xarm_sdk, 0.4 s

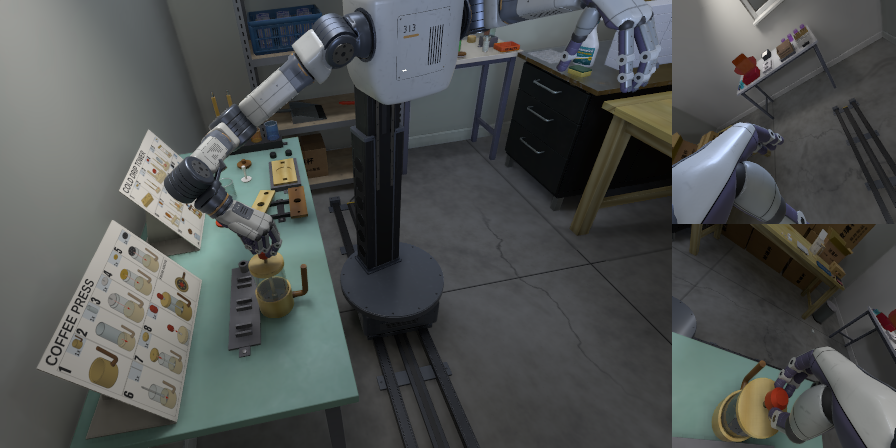R 342 -562 197, 0 0 -100, 53 85 0, 20, tips 15 29 124, 24 66 125, 6 63 125, -10 40 65, -21 39 59. L 610 -12 544, 0 0 -100, -100 0 0, 96, tips 15 12 123, 21 -106 124, 4 -106 125, -13 -107 122, -28 -104 102. Base. Camera 1015 -647 776, -72 29 -63, 43 90 -8
right.set_servo_cartesian([341.8, -562.0, 197.4, -179.8, 0.1, 148.0])
right.set_gripper_position(180)
right.move_thumb(15.5, 29.2, 123.7)
right.move_index(23.7, 65.8, 124.8)
right.move_middle(6.1, 63.3, 124.5)
right.move_ring(-9.6, 40.4, 64.6)
right.move_little(-21.4, 39.2, 58.5)
left.set_servo_cartesian([610.2, -12.3, 544.1, 179.9, -0.1, -90.0])
left.set_gripper_position(850)
left.move_thumb(15.1, 12.0, 123.1)
left.move_index(21.1, -105.7, 124.2)
left.move_middle(4.0, -106.2, 125.3)
left.move_ring(-12.5, -106.9, 121.6)
left.move_little(-28.1, -104.4, 102.2)
base.move(0.0, 0.0, 0.0)

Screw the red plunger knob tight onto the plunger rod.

right.set_servo_cartesian([339.9, -562.7, 193.4, -179.8, 0.1, 96.3])
right.set_gripper_position(40)
right.move_thumb(18.2, 56.4, 114.0)
right.move_index(21.6, 53.0, 120.9)
right.move_middle(5.3, 50.5, 118.7)
right.move_ring(-9.6, 40.4, 60.3)
right.move_little(-20.0, 39.2, 55.0)
left.set_servo_cartesian([610.1, -12.6, 544.2, 180.0, 0.0, -90.0])
base.move(-0.2, 0.0, 0.0)
